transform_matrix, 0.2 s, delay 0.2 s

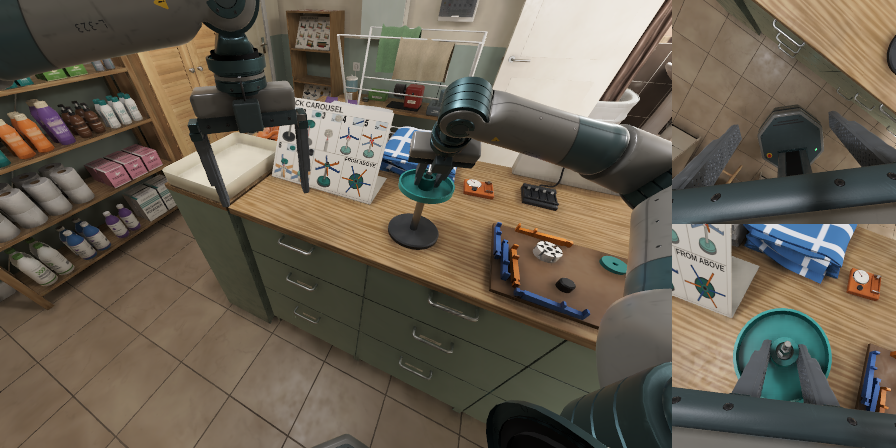R 593 -415 189, 46 -27 -85, -50 -87 0, 37. L 522 -17 285, 0 0 -100, 0 -100 0, 128. Base. Camera 136 -27 540, 71 -22 -67, -30 -96 0
right matrix: 0.733 -0.501 0.461 0.593 -0.422 -0.866 -0.269 -0.415 0.534 0.002 -0.846 0.189; gripper: 0.037
left matrix: 1.000 0.000 -0.001 0.522 0.000 -1.000 0.002 -0.017 -0.001 -0.002 -1.000 0.285; gripper: 0.128
base: 0.000 0.000 0.000

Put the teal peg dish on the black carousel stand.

right matrix: 0.736 -0.499 0.457 0.592 -0.423 -0.867 -0.266 -0.415 0.528 0.003 -0.849 0.075; gripper: 0.028
left matrix: 1.000 0.000 -0.001 0.522 0.000 -1.000 0.003 -0.017 -0.001 -0.003 -1.000 0.285
